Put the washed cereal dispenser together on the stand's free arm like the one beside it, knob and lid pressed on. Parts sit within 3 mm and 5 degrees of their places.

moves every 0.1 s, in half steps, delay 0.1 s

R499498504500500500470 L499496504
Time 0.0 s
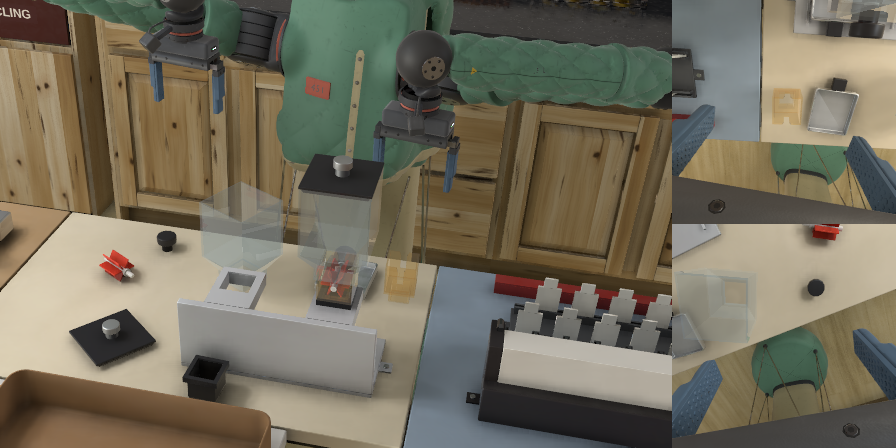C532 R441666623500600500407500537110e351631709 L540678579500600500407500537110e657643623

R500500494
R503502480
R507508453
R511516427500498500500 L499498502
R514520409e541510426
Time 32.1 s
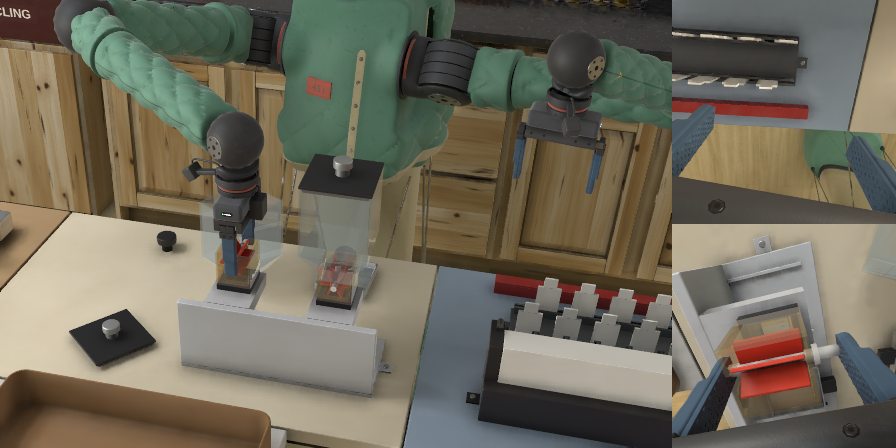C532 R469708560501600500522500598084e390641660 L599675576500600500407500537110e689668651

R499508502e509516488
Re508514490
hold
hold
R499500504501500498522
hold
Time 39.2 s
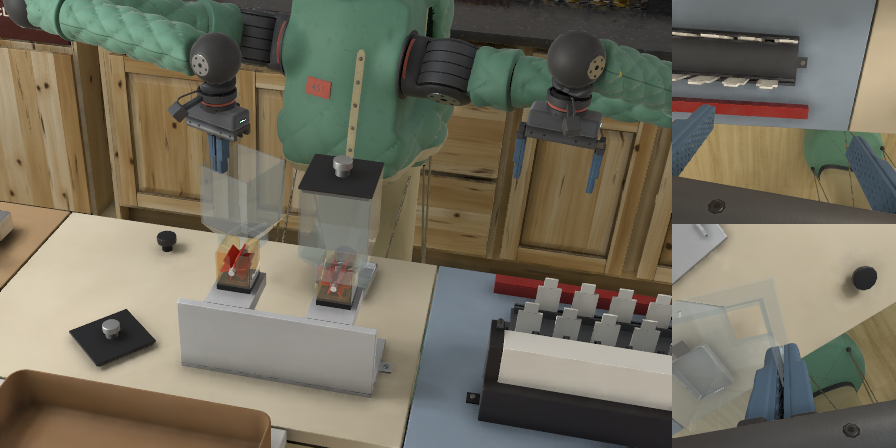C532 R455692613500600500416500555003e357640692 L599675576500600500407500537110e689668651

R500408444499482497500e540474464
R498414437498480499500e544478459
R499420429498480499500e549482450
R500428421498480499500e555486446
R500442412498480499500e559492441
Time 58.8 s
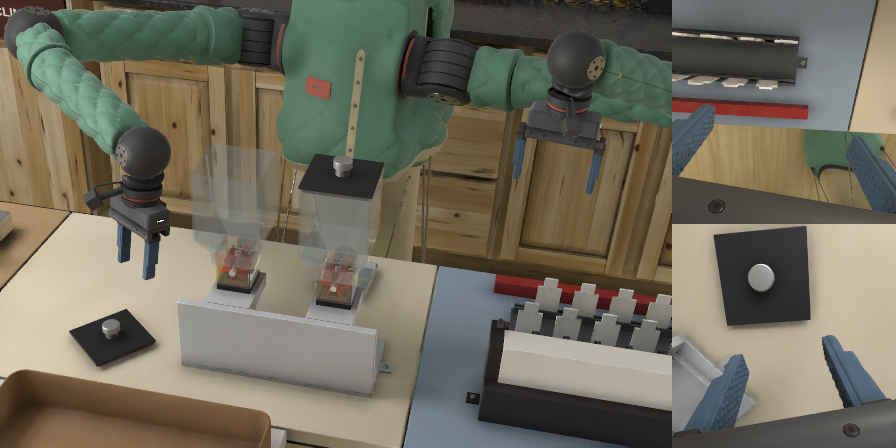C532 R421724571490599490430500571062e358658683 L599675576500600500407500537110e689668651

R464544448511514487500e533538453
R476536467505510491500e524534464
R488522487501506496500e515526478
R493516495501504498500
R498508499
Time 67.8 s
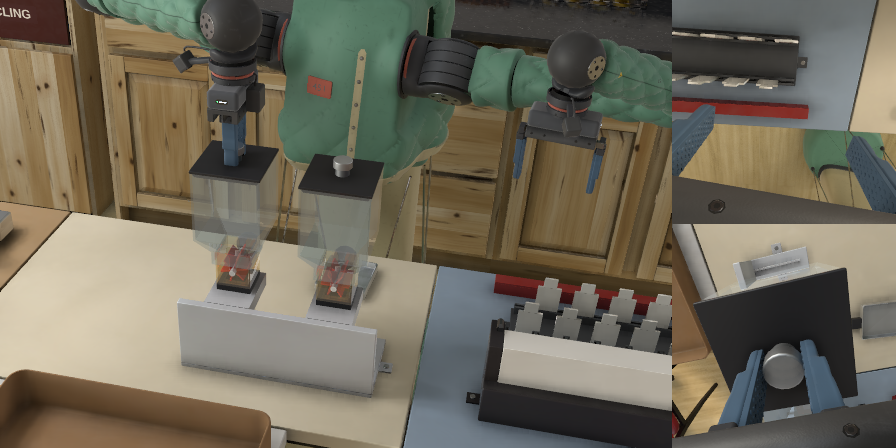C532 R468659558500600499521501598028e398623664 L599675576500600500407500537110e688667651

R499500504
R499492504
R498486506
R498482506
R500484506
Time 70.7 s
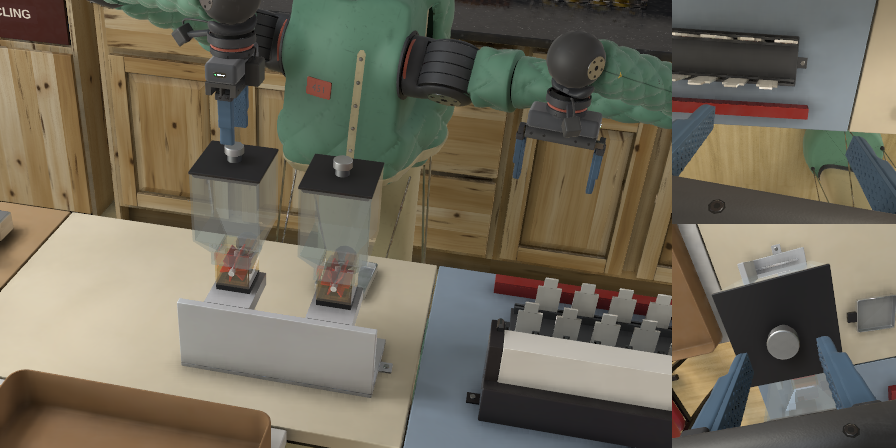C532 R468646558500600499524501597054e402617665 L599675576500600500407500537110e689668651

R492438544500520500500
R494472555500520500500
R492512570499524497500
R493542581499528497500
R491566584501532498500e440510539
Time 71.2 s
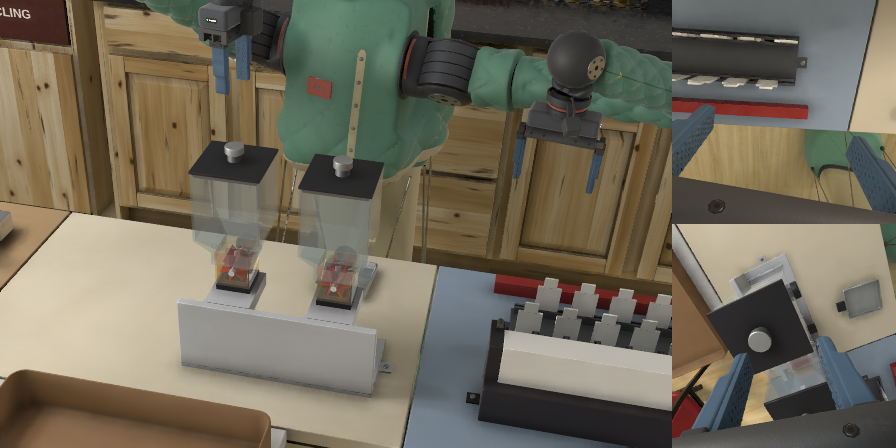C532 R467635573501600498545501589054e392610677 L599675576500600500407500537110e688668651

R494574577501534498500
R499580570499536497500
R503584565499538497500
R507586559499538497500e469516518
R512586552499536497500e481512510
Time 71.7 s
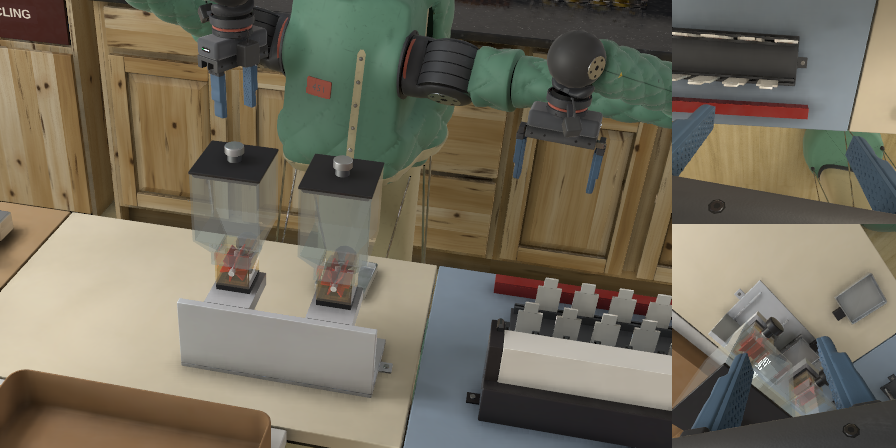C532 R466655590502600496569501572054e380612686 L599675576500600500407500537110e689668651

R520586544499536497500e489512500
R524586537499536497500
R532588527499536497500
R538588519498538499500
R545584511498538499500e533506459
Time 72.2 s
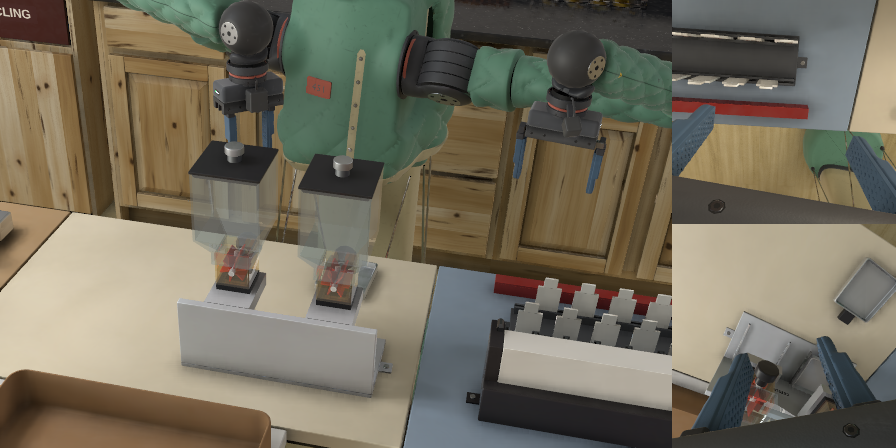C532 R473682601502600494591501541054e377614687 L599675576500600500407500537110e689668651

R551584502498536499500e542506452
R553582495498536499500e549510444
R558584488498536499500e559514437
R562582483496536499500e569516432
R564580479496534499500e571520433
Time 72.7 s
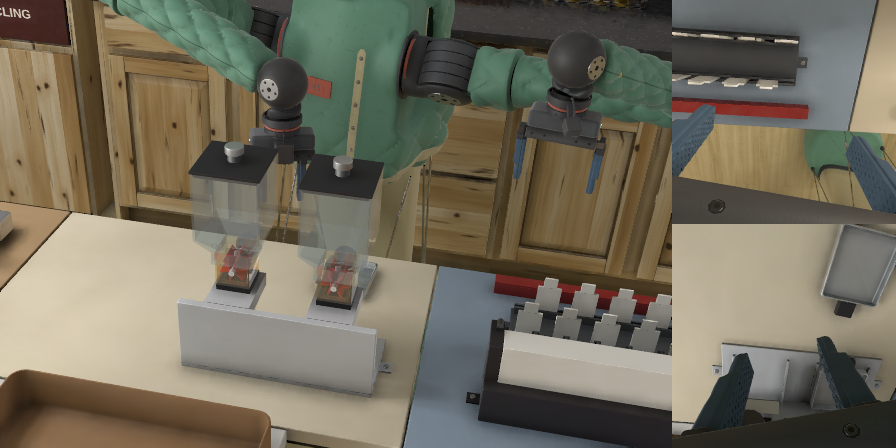C532 R486704600500600493599501510054e388615677 L599675576500600500407500537110e689668651

R564580479496532499500
R564582479498532499500
R558582482498528499500
R554578482497524501500
R541568488497518501500
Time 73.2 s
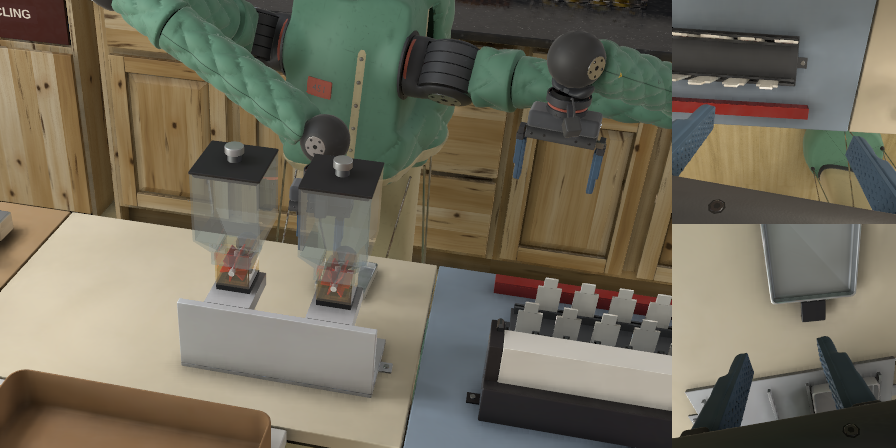C532 R504727594498600491598500480054e406620661 L599675576500600500407500537110e688668651

R531554493498514499500
R515536499
R506520502498502499500e519516484
R502508501
hold
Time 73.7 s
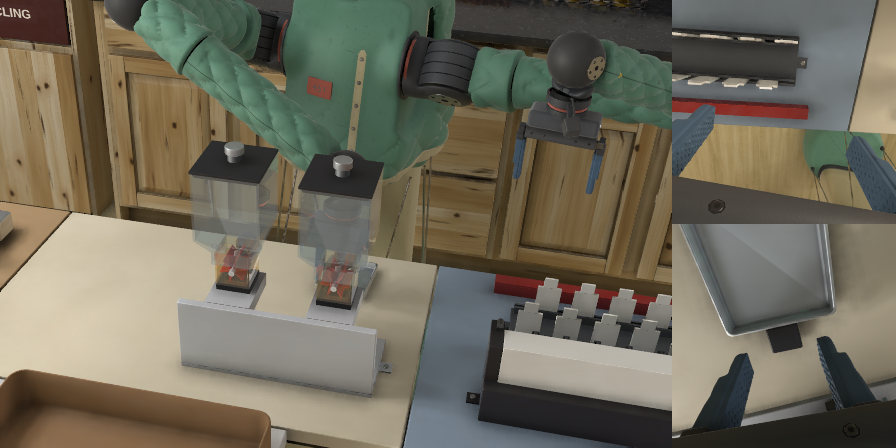C532 R511740592496599490595500470054e416625653 L599675576500600500407500537110e688667651

R499496502
hold
hold
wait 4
R499506502
R499518502
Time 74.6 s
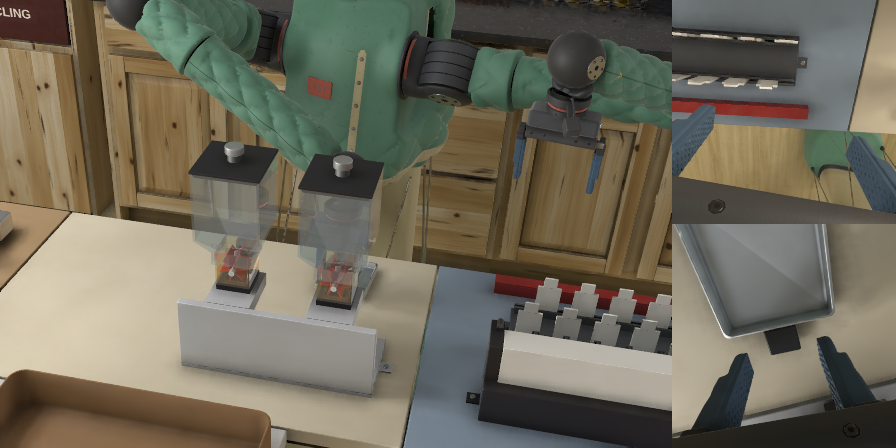C532 R511741592497599490595500470054e416625653 L599675576500600500407500537110e688668651

R497528501
R497532501
R499526504
R499516504
hold
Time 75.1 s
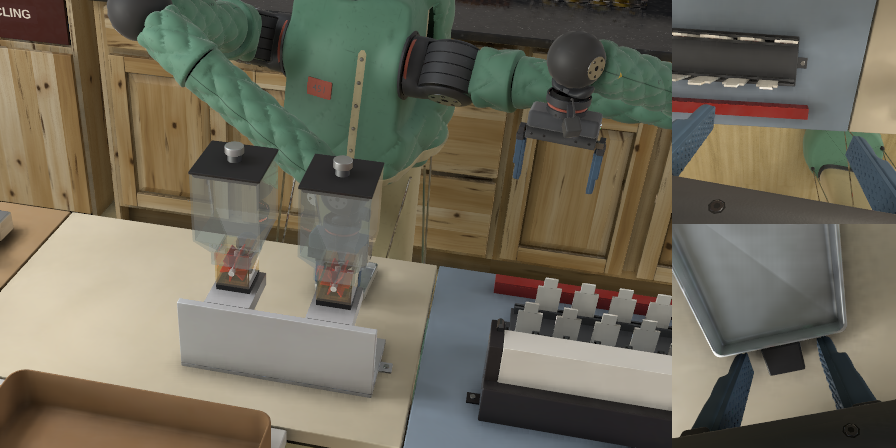C532 R511749592497599490595500470054e417629651 L599675576500600500407500537110e688668651

hold
hold
R499498502500500500460
R499498502500500500460
R499498502500500500460
R499496502500500500467
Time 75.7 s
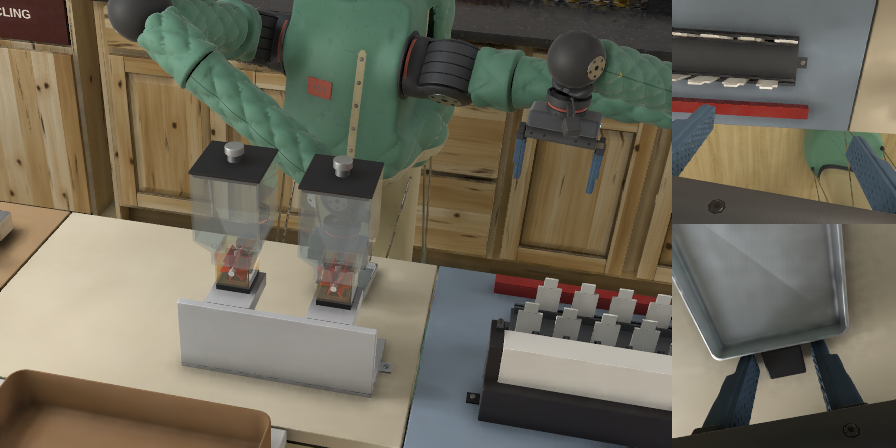C532 R511749592497599490595500470033e417630651 L599675576500600500407500537110e688668651

hold
hold
R499490502498498499500
R499478504500496500500
R498468512500480500500
R495464524500454500500
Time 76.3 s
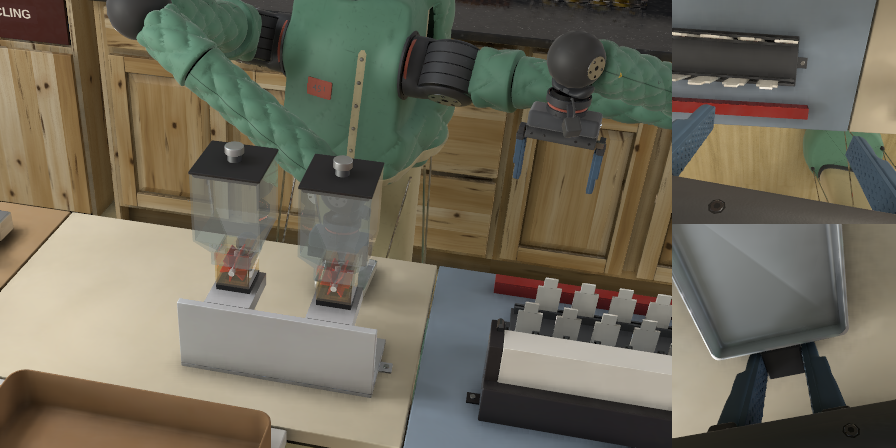C532 R511747592497599490596501473029e417629651 L599675576500600500407500537110e688668651

R493466534501434498500
R493472540501424498500e455518511
R494480545500418500500e458522509
R494484545500416500500e459530508
R492488542502420501500e459536506
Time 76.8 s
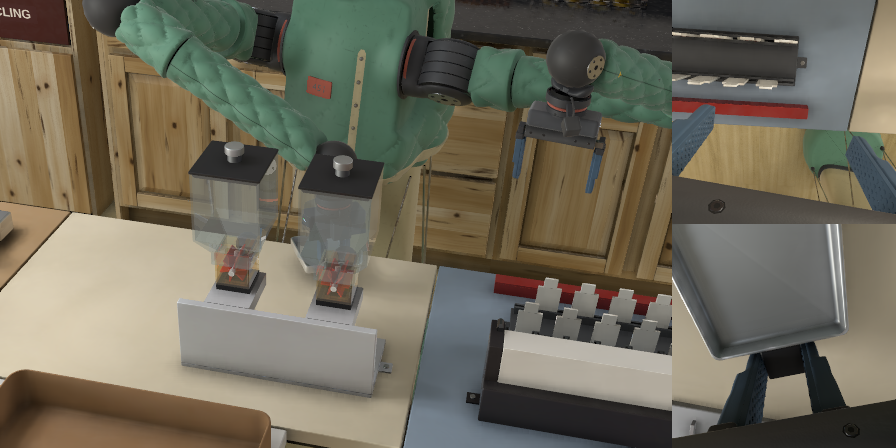C532 R509740603505599490589500546029e403631657 L599675576500600500407500537110e688668651

R493486540502418501500e462536505
R491488539500416500500e461534506
R489488539501416498500e464538505
R486488537502418501500e464538505
R481484533500420500500e467536507
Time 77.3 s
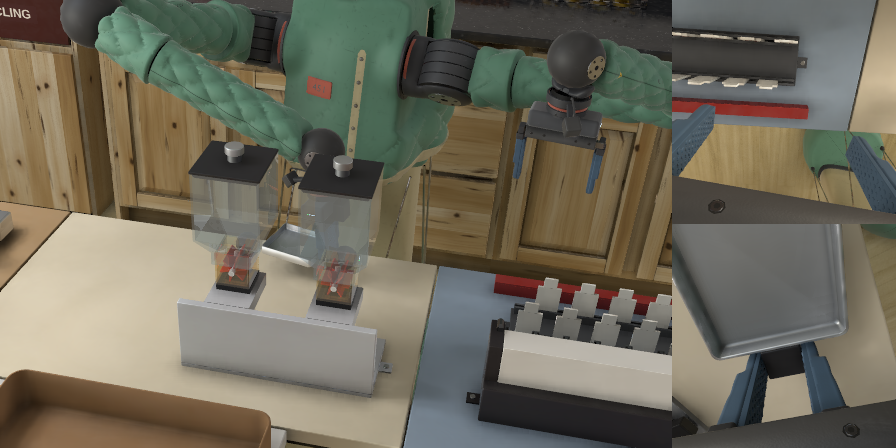C532 R507737612510599496538500592029e393636659 L599675576500600500407500537110e689668651

R477486532500416500500e467534509
R471484525500416500500
R467484519502416501500
R463486513502418501500
R459486506500416500500e477526508
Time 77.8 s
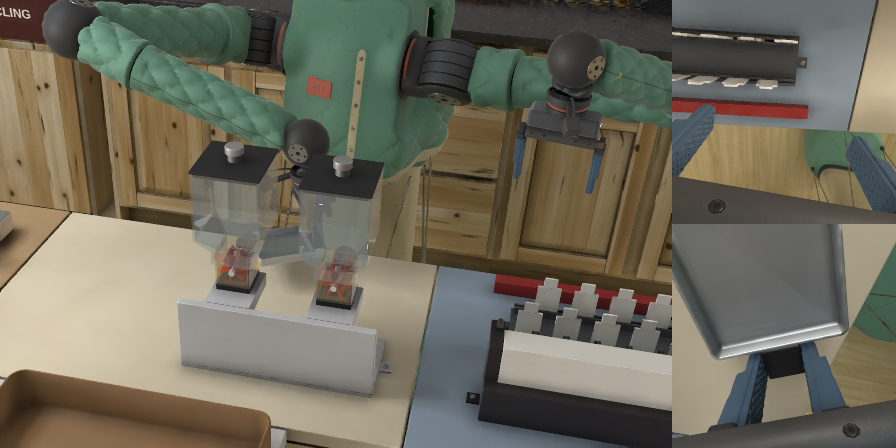C532 R499734618510599504462500592029e383644663 L599675576500600500407500537110e689668651

R460486499500418500500
R455488494499418502500
R450494490499418502500
R450508485500428500500e486528503
R450528479500448500500e487532501
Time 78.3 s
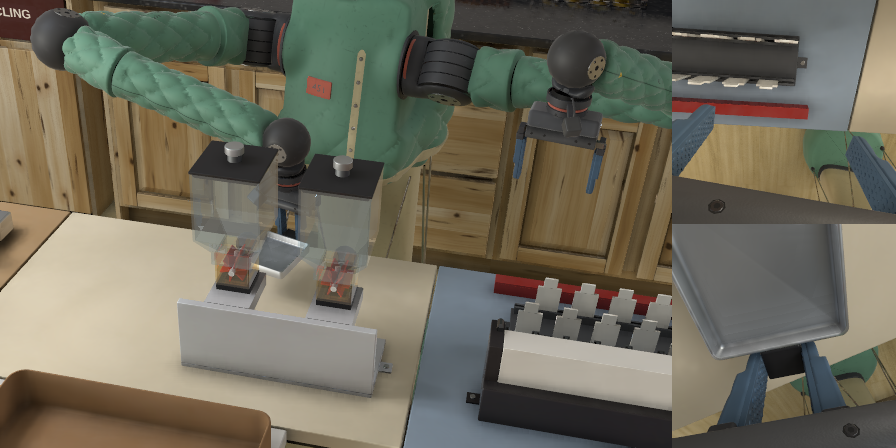C532 R488732616504599510408500540029e376651667 L599675576500600500407500537110e689668651

R458542475497470501500e491538496
R472550478497488501500e500540489
R486544486e508532486
R495530492e507524488
R497516497e505514491
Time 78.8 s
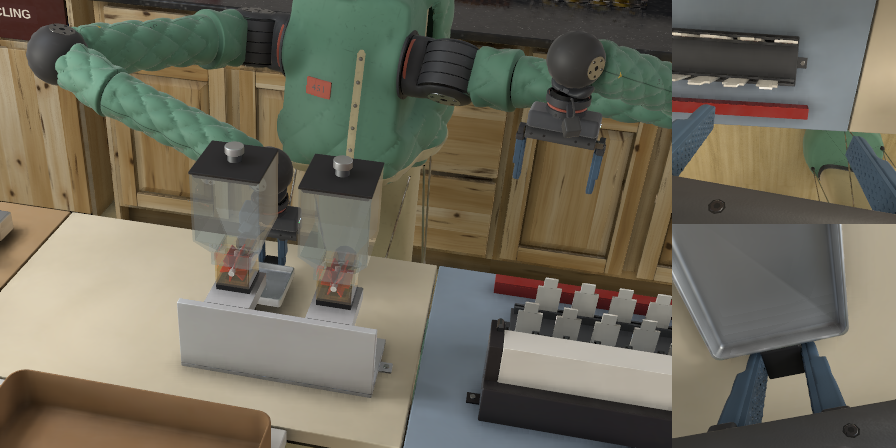C532 R480745610502599511402500521029e373660667 L599675576500600500407500537110e689668651

Re505510493
hold
hold
hold
R499502502500498500500
R499508502503498499500
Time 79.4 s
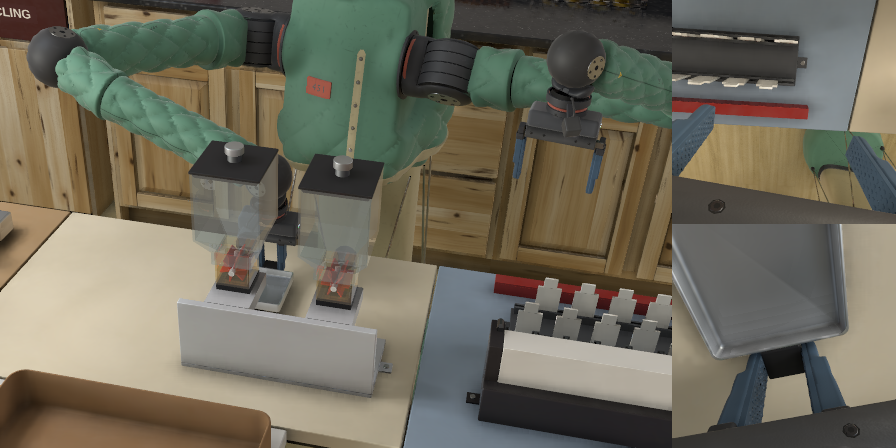C532 R479746610502599510402500521029e373660667 L599675576500600500407500537110e689668651

R499510502
R499508502
R501506503
R501502503
R499500504500500500500
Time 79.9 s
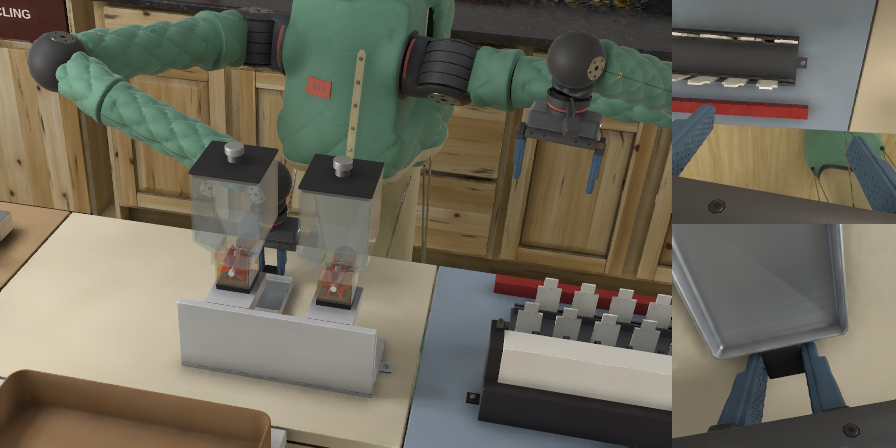C532 R480749610502599511402500521029e373663666 L599675576500600500407500537110e689668651

hold
hold
hold
R499498502502500501526
hold
hold
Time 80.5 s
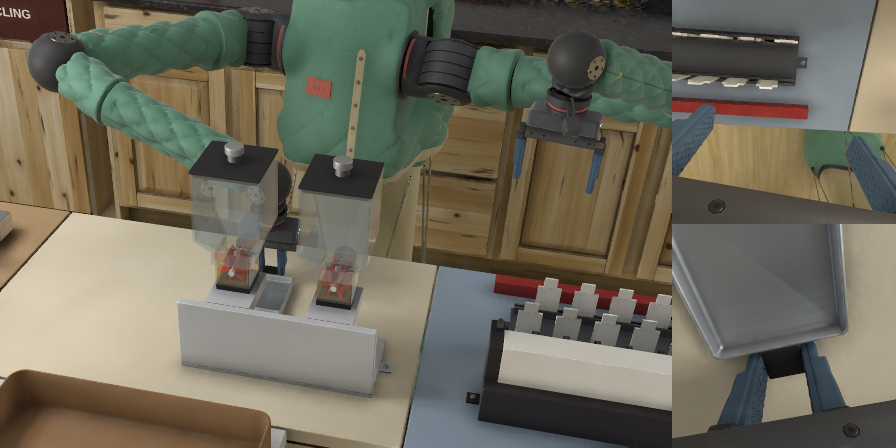C532 R479749610502599511402500520030e373663666 L599675576500600500407500537110e689668651

hold
hold
hold
R499496502496500500500
R499496502489500502500
R499496504479500505500
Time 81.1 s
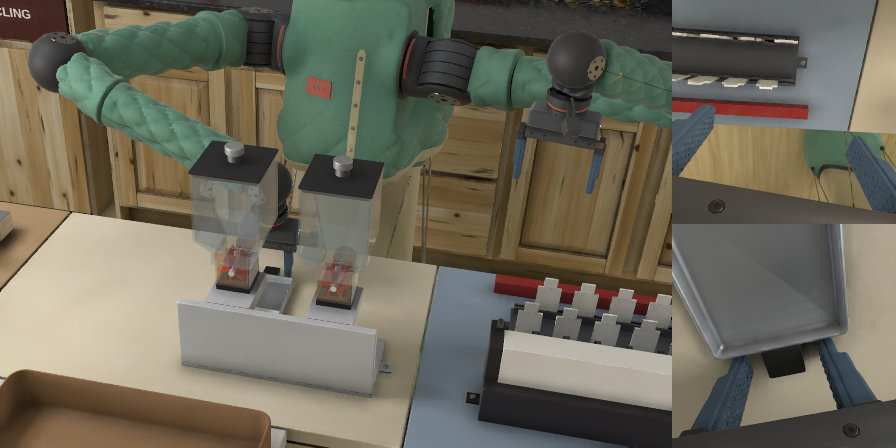C532 R479749610502599511402500520055e373663666 L599675576500600500407500537110e689668651

R499494504470500506500
R499494502465500508500
R499496502463500507500e503478503
R499496502463500507500
R499496502462500509500
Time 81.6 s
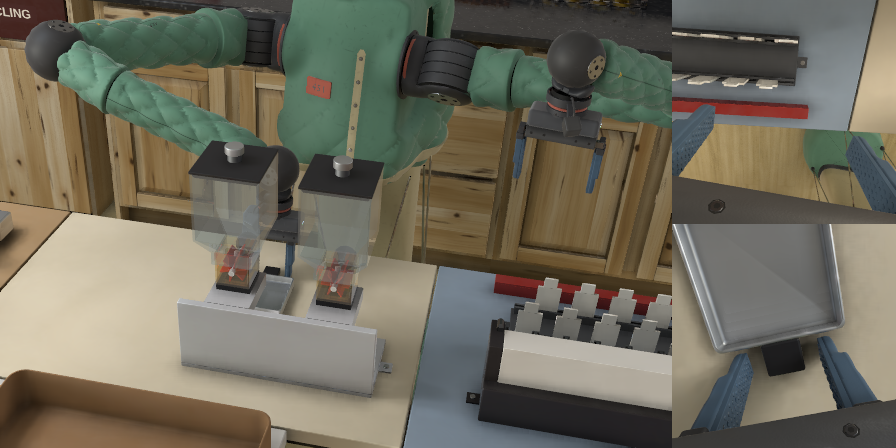C532 R479749610496598480402500520055e371656669 L599675576500600500407500537110e689668651

R500498500462500509500
R498500499465500508500
R498500499470500506500
R499498502479500505500
R501498503489500502500
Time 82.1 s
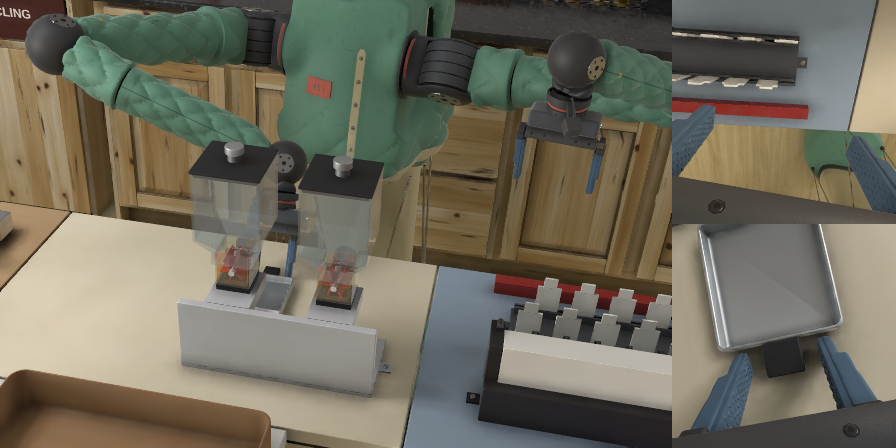C532 R479749609490588453402500521055e372655669 L599675576500600500407500537110e689668651

hold
hold
hold
R499496502500500500460
R499496502500500500460
R499498502500500500460
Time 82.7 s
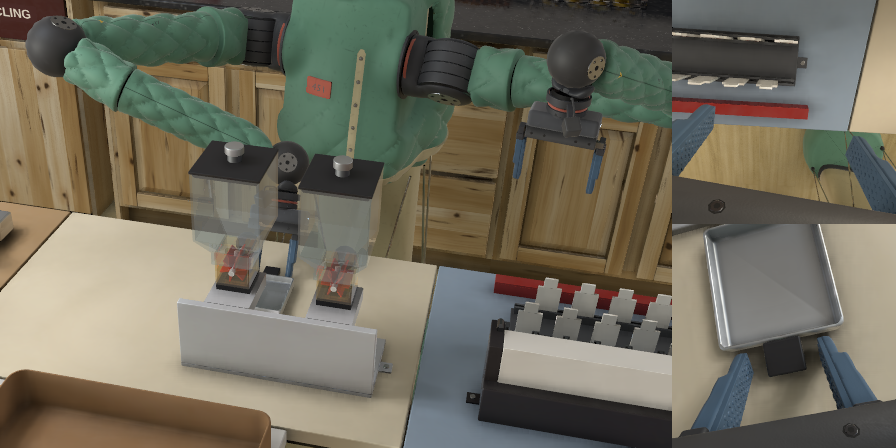C532 R480749609489585449402500521051e372656668 L599675576500600500407500537110e689668651

R499498502500500500470
hold
hold
R497494501
R497488501
R497482497
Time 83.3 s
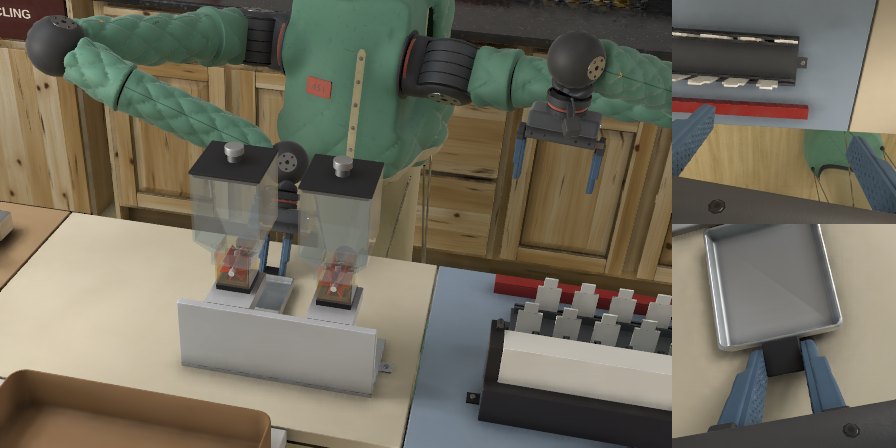C532 R479748609489585449402500521029e372655668 L599675576500600500407500537110e689668651

R495480490
R493484484e507488498
R493490480e508492497
R493494484e504506495
R498496495e502510494
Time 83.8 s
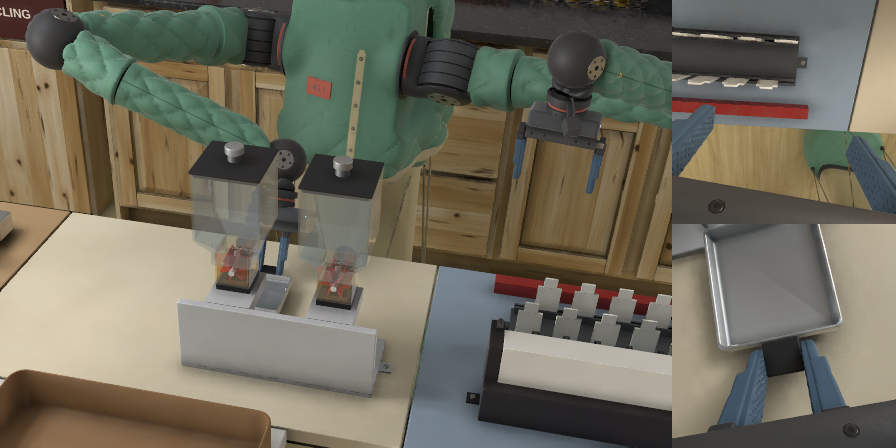C532 R478745605489585449402500521029e372652669 L599675576500600500407500537110e689668651

Re505508493
hold
hold
R496498494
R493498484497500501500
R491500469
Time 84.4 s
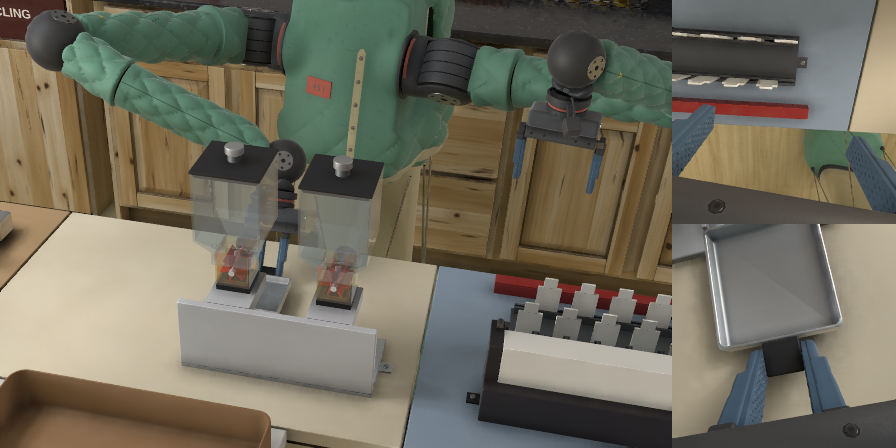C532 R478745604489585449402500521029e372653669 L599675576500600500407500537110e689668651

R489498455
R489498446
R486498441e511508487
R484498440e514508486
R485496443e515512484
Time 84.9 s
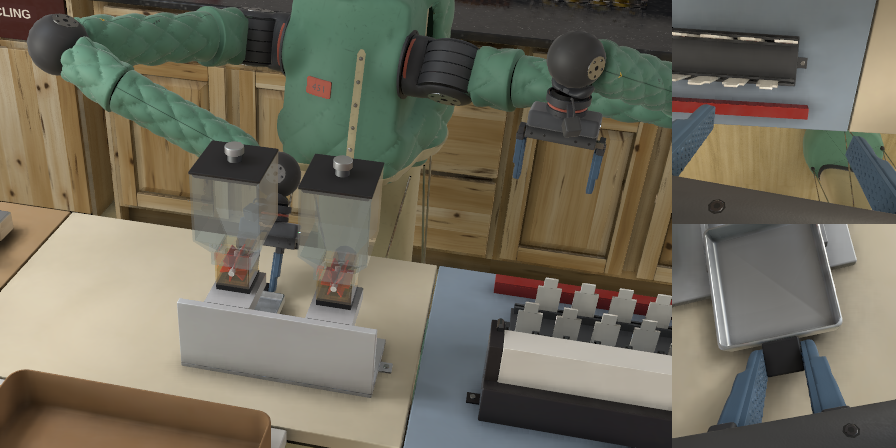C532 R475746591489585449402500521029e374654668 L599675576500600500407500537110e689668651

R485496445e515512484
R486498447e515510484
R490498460
R493496474498500499500
R496498483
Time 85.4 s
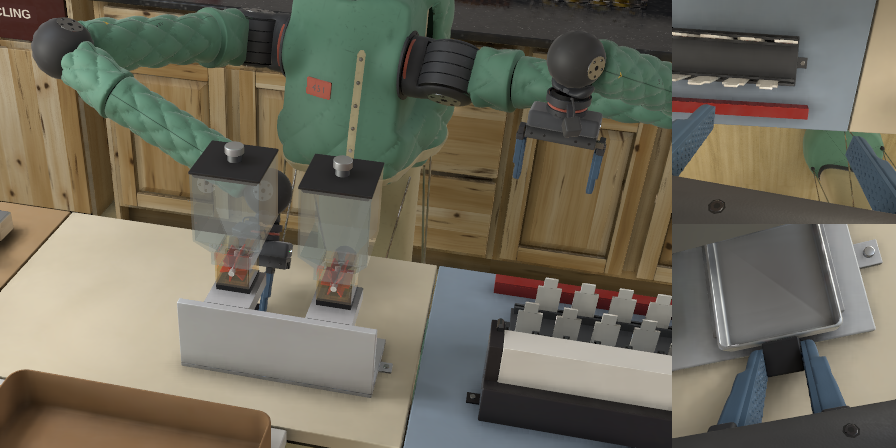C532 R472746576489585449402500521029e376655665 L599675576500600500407500537110e689668651

R496498488
R497498490
R498498495
R498498499
hold
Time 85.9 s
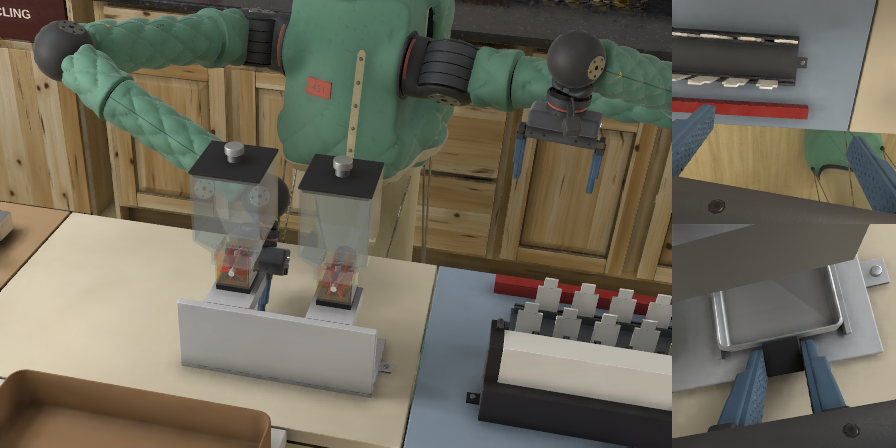C532 R471747572489585448402500521029e377656664 L599675576500600500407500537110e689668651

hold
R499498502500500500536
hold
hold
hold
hold
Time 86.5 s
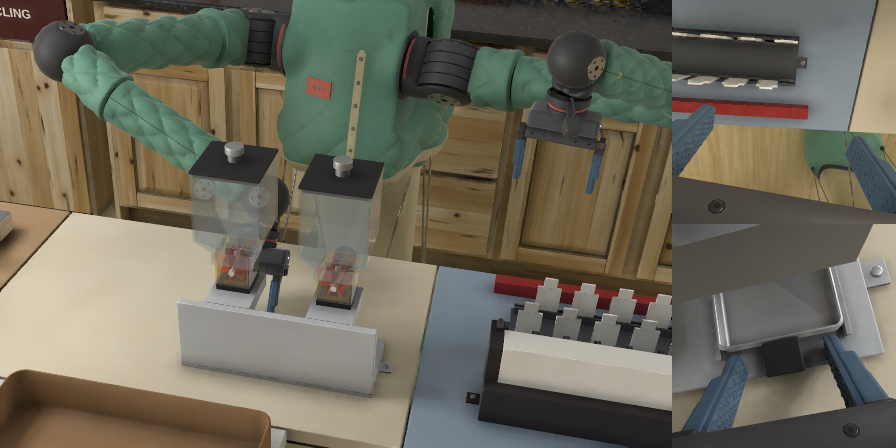C532 R471747572489585448402500521065e377656664 L599675576500600500407500537110e689668651

hold
R501494509
R504488523
R509476544
R515460568
R515446579
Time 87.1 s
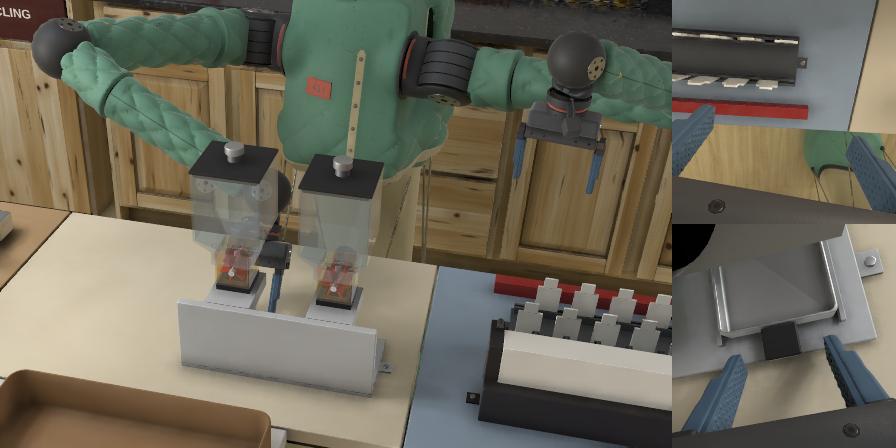C532 R472744576489585448402500521065e376655666 L599675576500600500407500537110e689668651

R516432577e491456522
R514428570
R513438554
R508452541
R505468526
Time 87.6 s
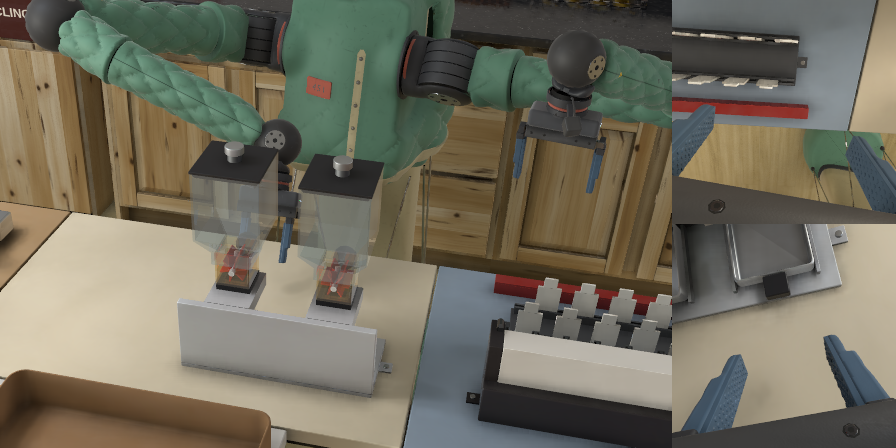C532 R476728595489585448402500520065e372643673 L599675576500600500407500537110e689668651

R501482515
hold
hold
hold
hold
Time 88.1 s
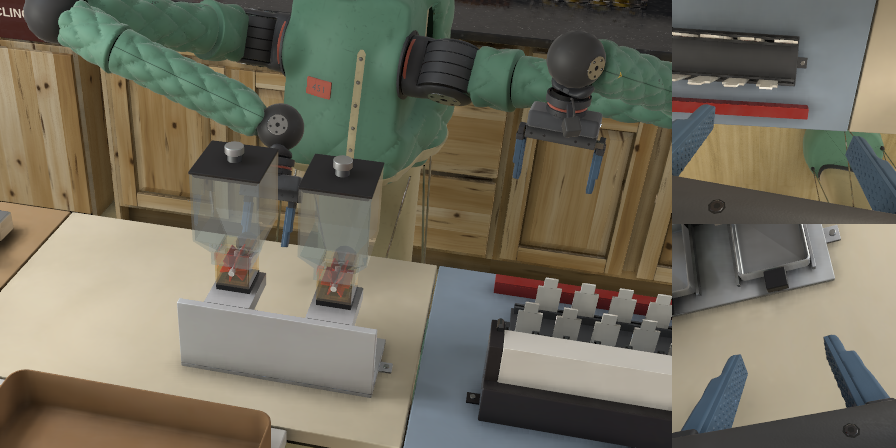C532 R477724599489585448402500521065e372641675 L599675576500600500407500537110e689668651

hold
hold
hold
hold
hold
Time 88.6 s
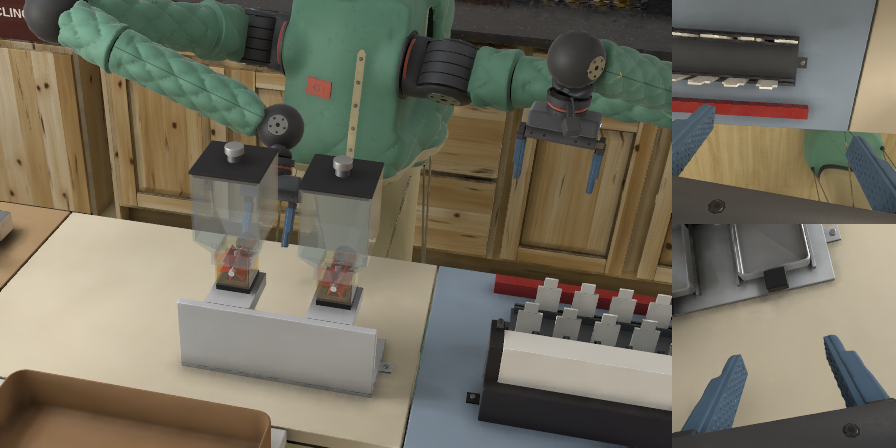C532 R477724599489585448402500521065e372641675 L599675576500600500407500537110e689668651

done
